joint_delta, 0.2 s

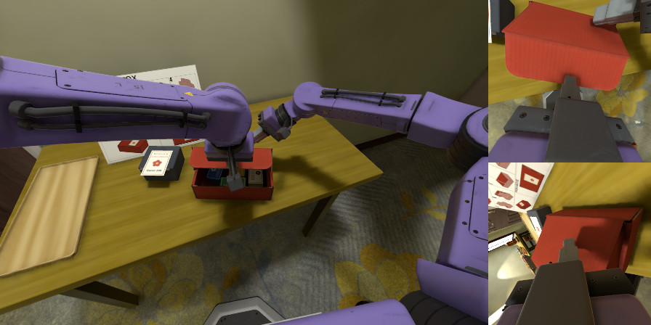R joints 121 42 51 89 -11 -54 40, 585 -108 150, 14 69 -71, -14 -69 -71, 0. L joints 150 7 56 105 -33 -65 81, 447 -36 205, 33 -7 -94, -19 -98 1, 0. Torso joints 635. Base. Camera 127 -13 569, 66 -11 -75, -16 -99 0

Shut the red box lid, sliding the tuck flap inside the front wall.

R493500499501498507492501 L477478478505462548503501 B500500500
